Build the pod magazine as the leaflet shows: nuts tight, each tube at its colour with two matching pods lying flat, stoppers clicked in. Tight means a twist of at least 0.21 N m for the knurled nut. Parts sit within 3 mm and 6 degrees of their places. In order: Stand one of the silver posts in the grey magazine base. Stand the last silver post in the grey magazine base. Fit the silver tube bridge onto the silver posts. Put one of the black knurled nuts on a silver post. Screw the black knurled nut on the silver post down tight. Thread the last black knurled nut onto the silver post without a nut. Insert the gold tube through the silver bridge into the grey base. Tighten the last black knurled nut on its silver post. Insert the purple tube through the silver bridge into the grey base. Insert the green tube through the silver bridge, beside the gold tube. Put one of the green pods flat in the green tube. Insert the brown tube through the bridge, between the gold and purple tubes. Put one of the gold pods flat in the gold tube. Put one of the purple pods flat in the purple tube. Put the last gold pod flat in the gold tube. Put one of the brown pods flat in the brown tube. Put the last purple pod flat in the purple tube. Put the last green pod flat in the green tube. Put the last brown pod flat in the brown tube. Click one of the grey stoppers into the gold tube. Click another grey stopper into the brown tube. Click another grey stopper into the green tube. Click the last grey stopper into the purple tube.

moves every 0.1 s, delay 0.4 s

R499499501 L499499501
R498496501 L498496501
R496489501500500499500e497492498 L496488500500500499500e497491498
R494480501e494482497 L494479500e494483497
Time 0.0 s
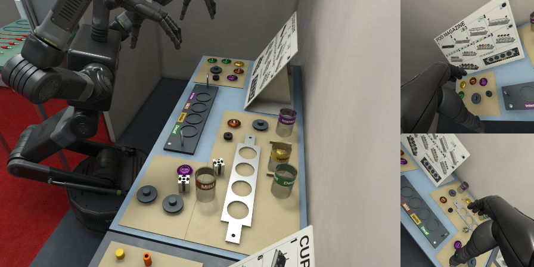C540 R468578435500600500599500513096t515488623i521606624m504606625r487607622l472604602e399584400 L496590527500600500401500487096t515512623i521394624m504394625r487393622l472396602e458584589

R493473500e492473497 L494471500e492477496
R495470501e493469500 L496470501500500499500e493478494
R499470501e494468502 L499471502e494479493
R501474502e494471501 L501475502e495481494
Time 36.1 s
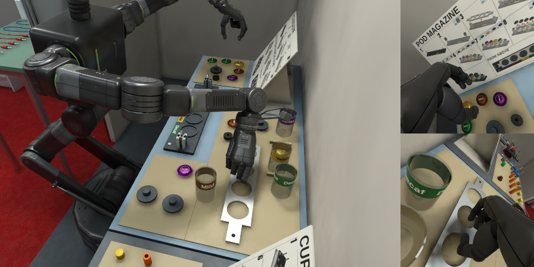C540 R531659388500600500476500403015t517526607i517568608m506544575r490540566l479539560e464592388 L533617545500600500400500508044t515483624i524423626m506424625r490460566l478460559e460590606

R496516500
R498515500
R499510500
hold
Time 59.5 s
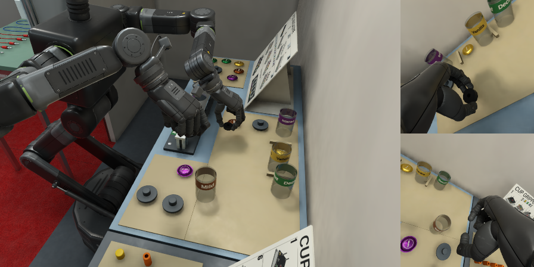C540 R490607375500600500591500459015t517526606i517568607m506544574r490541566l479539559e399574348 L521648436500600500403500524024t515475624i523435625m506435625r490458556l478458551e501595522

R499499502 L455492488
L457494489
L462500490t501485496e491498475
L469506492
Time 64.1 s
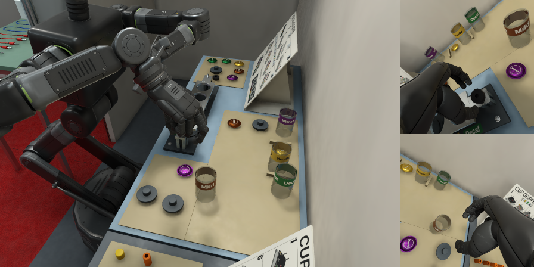C540 R490607375500600500591500459046t515516624i524577626m506577625r490541566l479539559e399574348 L485638428502600500402502522044t515483624i524424625m507424626r490459562l478460555e496589503

R496513526500490500500r500500501 L515501556500485500500e500479542
R494520540500484500500i500501500 L515501556501485500500e498482542
R493522545500482500500 L515500555501486501500e497488543
R493524546500482500500 L515501556501485501500e498497547
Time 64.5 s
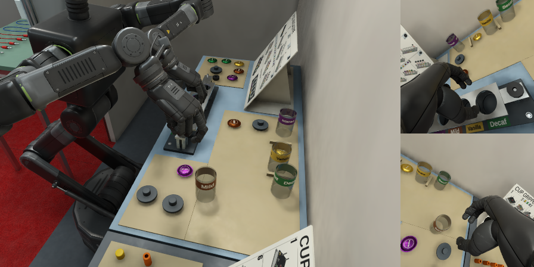C540 R490607376500600500591500459040t515520624i524575625m506575625r490540566l479539559e399574348 L491633447501600499400501504044t515483624i524424625m507424626r490459564l479461559e498576518

R494523545500482500500e511499502 L515501555500485500500e497502546
R494524545500482500500 L515502556500485500500e494505549
R494522544500482500500 L515500555500486500500e490503549
R493524544500482500500 L515501555501486500500e484493545
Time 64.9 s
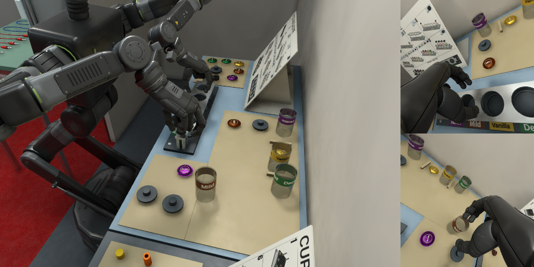C540 R488616391500600500598500479044t515517624i524576625m506576625r490540566l478539560e401575348 L497633469501600500401501484044t515483624i524424625m507424626r490459565l479461560e498569536

R494523542501482500500 L515501555501486500500e481494545
R494524538501484500500 L515501555500486500500e479501546
R495525533501487500500 L515501555500485500500
R496520524500491499500 L515501555500485500500
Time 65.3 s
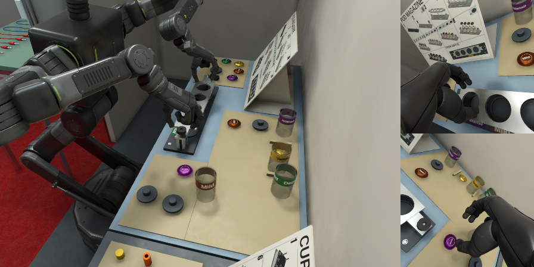C540 R486626409500600500600500504044t515517624i524576625m506576625r490540566l478539560e407574349 L503634491500600499407500464044t515483624i524424625m507424626r490459565l479461560e495570556

R498511512 L514503554501486500500
L514509551501487500500
R499499499 L513520547501487500500e481517528
L510533538500489500500e486518521
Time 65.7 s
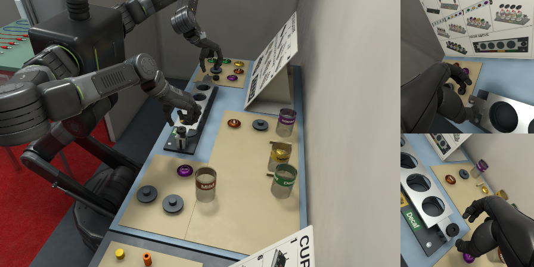C540 R484636423500600500597500525044t515517624i524576625m506576625r490540566l478539560e416574351 L510635513500600499416500446044t515483624i524424625m507424626r490459565l479461560e487570575

L506544524500493500500e496522511
L502540512e501522503
L500522504
hold
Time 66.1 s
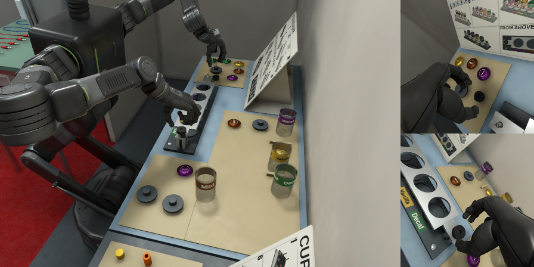C540 R484637425500600500596500527044t515517624i524576625m506576625r490540566l478539560e419575352 L516641533500600500427500431044t515483624i524424625m507424626r490459565l479461560e478578590

L499498499
hold
hold
hold
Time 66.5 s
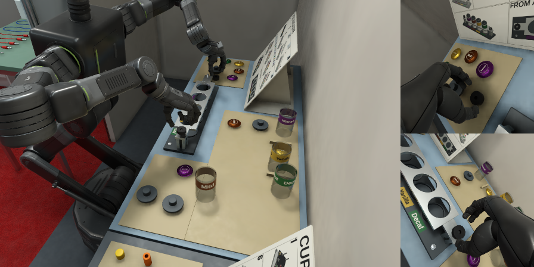C540 R484637425500600500596500527044t515517624i524576625m506576625r490540566l478539560e418576352 L517654538499600500430500428044t515483624i524424625m507424626r490459565l479461560e477585593

hold
R500499499 L500499499
hold
L499499499
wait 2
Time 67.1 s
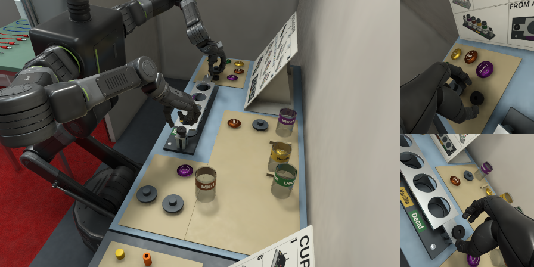C540 R484637425500600500596500527044t515517624i524576625m506576625r490540566l478539560e418576352 L517654538500600500430500428044t515483624i524424625m507424626r490459565l479461560e477585593

R498512500 L499508500
R500523499500499500500 L498517499
R510521494e506507500 L498519499
R519507493 L499512499
R511500508 L500505500500500499500
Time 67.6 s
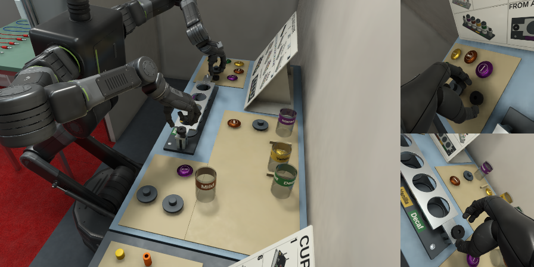C540 R484638425500600500596500527044t515517624i524576625m506576625r490540566l478539560e418576352 L517654538500600500430500428044t515483624i524424625m507424626r490459565l479461560e477585592

R495499525t500502500
R476498526t502506500
R465498514t506509500
R475499491t502504500
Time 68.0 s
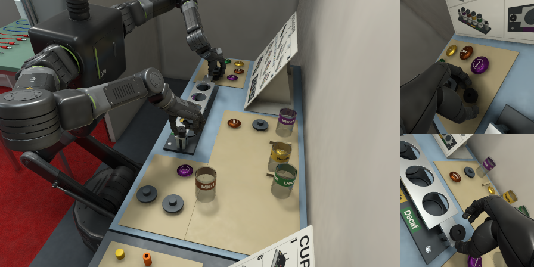C540 R488644423500600500596500528047t515514624i524576625m506576625r490540566l478539560e420578352 L517660537500600500430500429044t515483624i524424625m507424626r490459565l479461560e479587591

R493499473t500501500
R506500464t499499500e468504489
R512500464500501501500e475504492
R521500485t500499500m500495499e503497501
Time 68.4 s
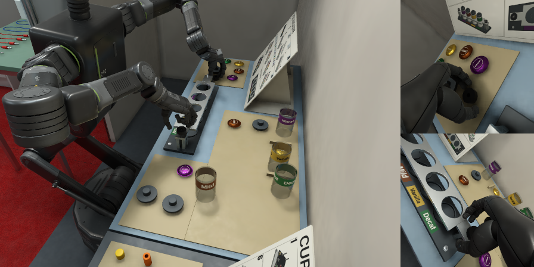C540 R479644430500600500596500528043t515518624i524576625m506576625r490540566l478539560e424578353 L517661538500600500430500428044t515483624i524424625m507424626r490459565l479461560e479587591

R527500510i499494499m500499500
R517500531i500499500
R499499537
R475498528
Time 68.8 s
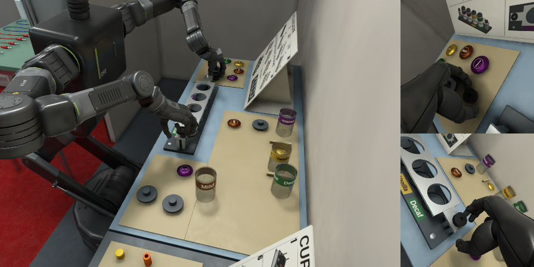C540 R482644418500600500596500527045t515518624i524579626m506576625r490540566l478539560e412580349 L517661538500600500430500428044t515483624i524424625m507424626r490459565l479461560e479587591

R464498513t508509500
R474499490t503505500
R494499473t501501500
R508500464e468505488
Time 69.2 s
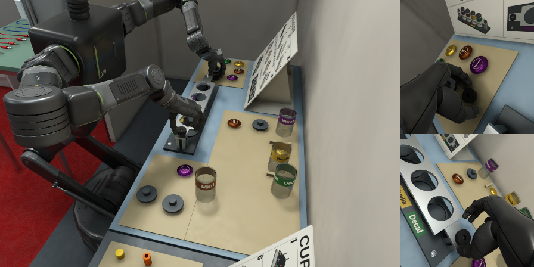C540 R487645428499600500596501527050t511511624i524576625m506576625r490540566l478539560e424577354 L517661537500600500430500428044t515483624i524424625m507424626r490459565l479461560e479587591

R512500464t499499500
R520500485m499494499
R527500511i498494499m500499500
R518500531i500499500
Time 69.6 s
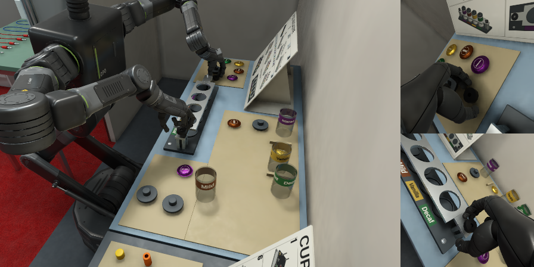C540 R480644425500600500596500528047t516518624i524577626m507582626r490540566l478539560e418579351 L517661538500600500430500428044t515483624i524424625m507424626r490459565l479461560e479587591

R499499536
R475499528m500501500e511496505
R464498513t509508501e493499498
R475499490e475503488
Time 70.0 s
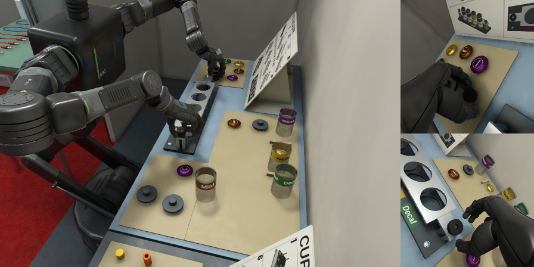C540 R488644421500600500596500527043t515517624i523576625m506575625r490540566l478539560e418579351 L517660537500600500430500428044t515483624i524424625m507424626r490459565l479461560e479587591

R495499473t501501500
R507500464
R512500465m499494500
R520501485t499500500m499494499
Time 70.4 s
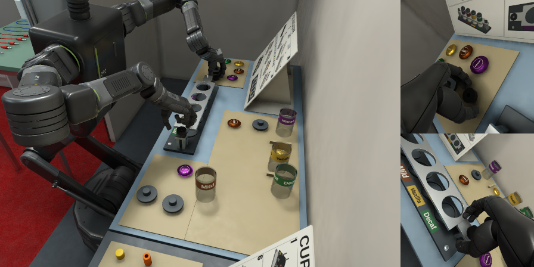C540 R479644430500600500596500527045t515517624i524576626m506576625r490540566l478539560e424577353 L517661538500600500430500428044t515483624i524424625m507424626r490459565l479461560e479587591

R527500510i498494499m500499500
R518499531i499498500
R499499537e533489516
R475499527i500501500
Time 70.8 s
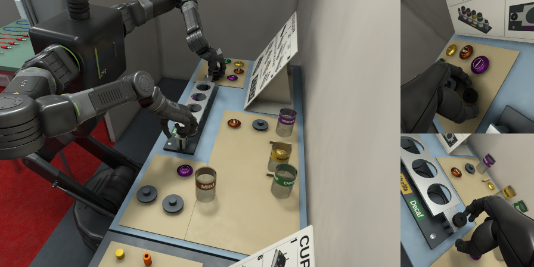C540 R482644418500600500596500527045t516517624i525579626m506577625r490540566l478539560e412580349 L517661538500600500430500428044t515483624i524424625m507424626r490459565l479461560e479587591

R463498513t509509500
R475498490
R495499473t501501500
R508500464
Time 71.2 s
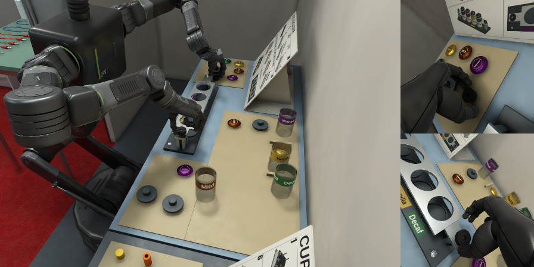C540 R486645428499600500596501528050t510511624i523576626m506576625r490540566l478539560e424577354 L517661537500600500430500429044t515483624i524424625m507424626r490459565l479461560e479587591

R512501464
R520501485i499496500m499495499
R527500510i499494500m500499500e531490512
R517499531i500498500e541485518
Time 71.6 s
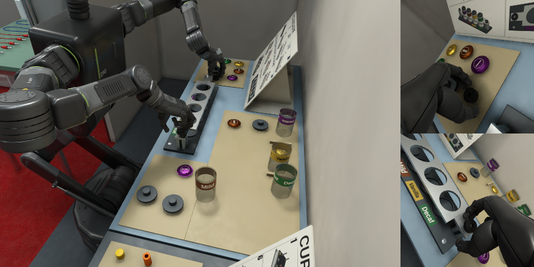C540 R480644425500600500596500528047t516518624i524577625m507582626r490540566l478539560e418579351 L517661538500600500430500428044t515483624i524424625m507424626r490459565l479461560e479587591

R499499537e533489516
R475499528i500501500
R464498513t508508500
R475498489
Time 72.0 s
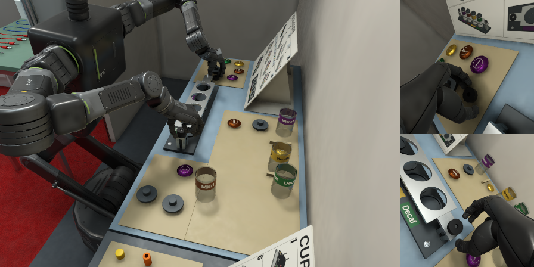C540 R488645421500600500596500527044t515517624i524576625m506576625r490540566l478539560e418579351 L517660537500600500430500428044t515483624i524424625m507424626r490459565l479461560e479587591

R495499473t500501500
R508500464
R512501465m498494499
R520501485m499494499
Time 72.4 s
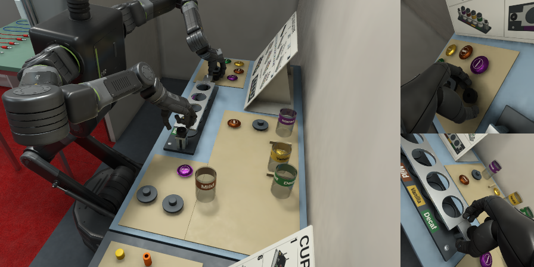C540 R479645430500600500596500527044t515517624i524576625m506576625r490540566l478539560e424577354 L517661538500600500430500428044t515483624i524424625m507424626r490459565l479461560e479587591

R527500510i499494499m500499499e530490511
R518499531i500498500e542488518
R499499537m500501500e533489516
R475499528i500501500
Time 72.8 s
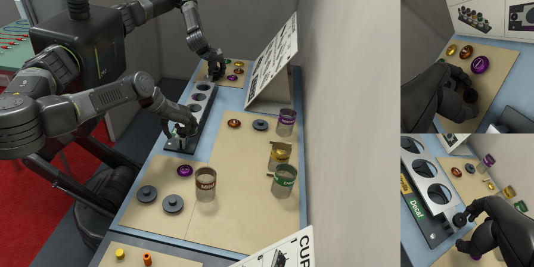C540 R482645418500600500596500527045t515518624i524579626m506576625r490540566l478539560e413580349 L517661538500600500430500428044t515483624i524424625m507424626r490459565l479461560e479587591

R464498513t509509500
R475498490
R494499473t501501500
R507500464
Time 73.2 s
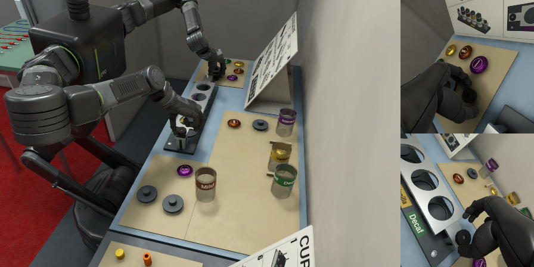C540 R486645428499600500596501527050t510511624i524576625m506576625r490540566l478539560e425577354 L517661537500600500430500429044t515483624i524424625m507424626r490459565l479461560e479587591

R512501464t499499500
R521501484m499494499e502496501
R527500510i499494500m500499500
R517499531i500498500
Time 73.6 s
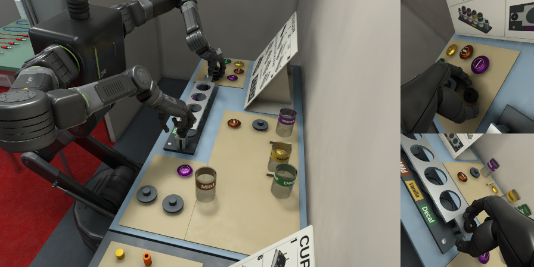C540 R480644425500600500596500528046t516518624i524577625m507582626r490540566l478539560e418578351 L517661538500600500430500428044t515483624i524424625m507424626r490459565l479461560e479587591

R499499537
R475498528
R464498512t509509501i500501500
R475499489
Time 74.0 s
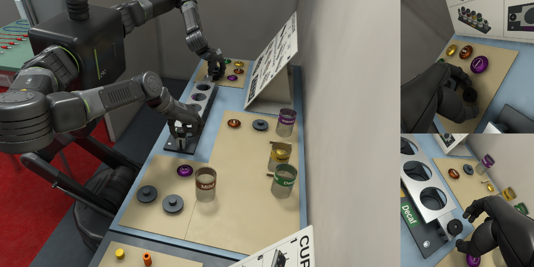C540 R488645421500600500596500527044t515517624i524576625m506576625r490540566l478539560e418578351 L517660537500600500430500428044t515483624i524424625m507424626r490459565l479461560e479587591

R495499473t501501500
R508500464e468505488
R510501465t499499500
R509501490i499496500m499494499
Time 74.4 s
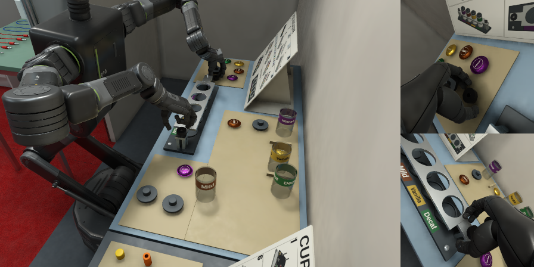C540 R479645430500600500596500527044t515517624i524576625m506576625r490540566l478539560e424577353 L517661538500600500430500428044t515483624i524424625m507424626r490459565l479461560e479587591

R508500517m500499500
R506500524
hold
hold
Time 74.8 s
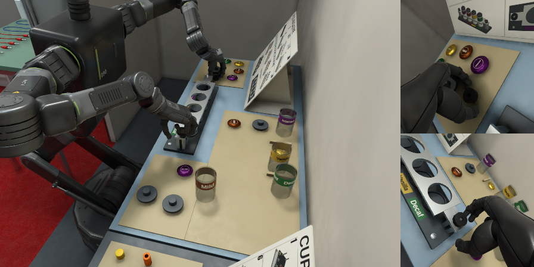C540 R482645418500600500596500527046t515517624i524579625m506577625r490540566l478539560e413579349 L517661538500600500430500428044t515483624i524424625m507424626r490459565l479461560e479587591

hold
hold
hold
R510498495 Lt500495500i500505500m500505500
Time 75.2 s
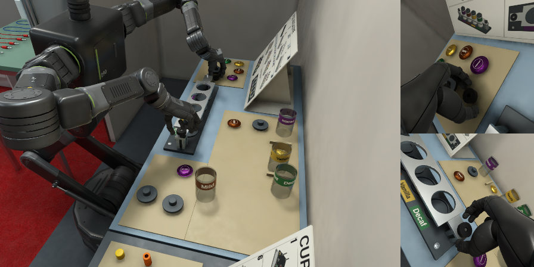C540 R484645425500600500596500527044t515517624i524576625m506576625r490540566l478539560e420578352 L517661538500600500430500428044t515483624i524424625m507424626r490459565l479461560e479587591

R519497492
R512498507 Lt500495500i500505500m500505500
R496499524 Lt500495500i500505500m500506500
R475499526t502506500e510496505 Li500505500m500505500
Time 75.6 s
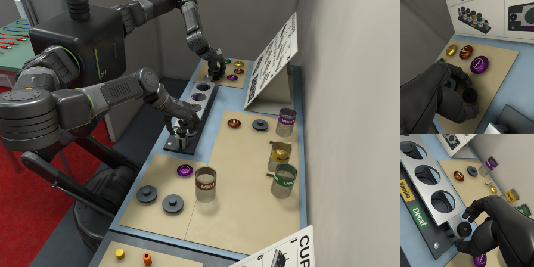C540 R484645424500600500596500527044t515517624i524576625m506576625r490540566l478539560e420578352 L517661538500600500430500428043t515483624i524424625m507424626r490459565l479461560e479587591

R465498513t506509500e492498497 Lt500496500i500505500m500506500
R475499491 Lt500495500i500505500m500506500
R494500473t501501500 Lt499500500i500505500m500501500
R507500464t500499500 Li500503500
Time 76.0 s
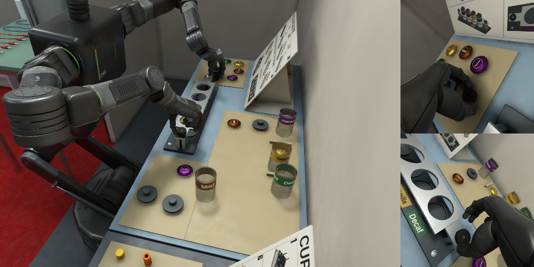C540 R486645428500600500596500527049t511512624i524576625m506576625r490540566l478539560e424577354 L517660537500600500430500428030t515476625i524431625m507431626r490459565l479461560e479587591

R511500465 L500498499t500492498i499502499m499504498l500500499
R520500485m499495499 L499494499t501484496i499504498m499508497r500500497l500500497
R527500510m500499500 L499488499t502484496l501500497
R518499531e541488517 L500477501t501486497i499505499r500500497
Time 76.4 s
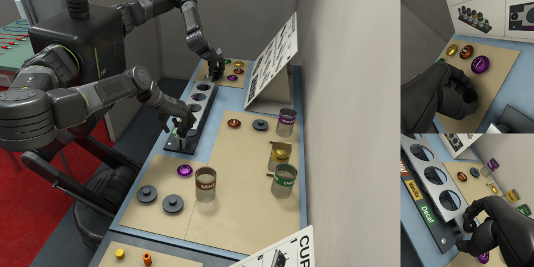C540 R480645424500600500596500528046t516519624i524577625m507582626r490540566l478539560e418578351 L517661538500600500430500428026t515476625i524436626m507434626r490459565l479461560e479587591

R499499537e533489516 L500469501t501487497r500500497l501499497
R475498528 L499475501i499506499
R463498513t509509500 Lr500500497
R474499490 Lt501487497m500508497r500499497l500500498
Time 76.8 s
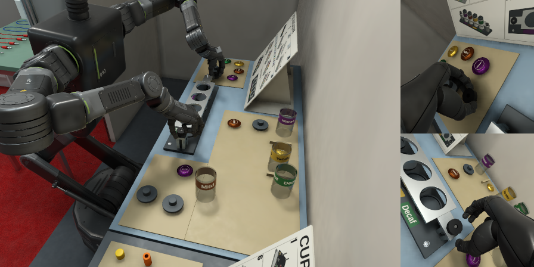C540 R488645421500600500596500527043t515518624i524576625m506576625r490540566l478539560e418579351 L517657537500600500430500428023t515473624i523436625m506435625r490459563l479461557e478586591

R495499473t500501500
R508500464 Lr500499497l500499498
R512501464
R520501485m499494498e503498501
